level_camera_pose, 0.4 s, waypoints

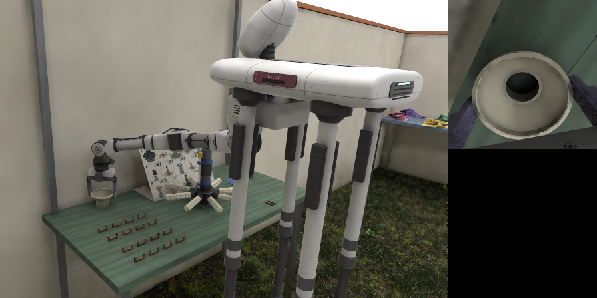R -528 684 1486, 0 100 0, 100 0 0, 103. Base. Camera 744, 2 28 96, 100 -6 0
R368671622500600500600500500103 B500500500

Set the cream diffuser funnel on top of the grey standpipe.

R368667622500600500600500500094
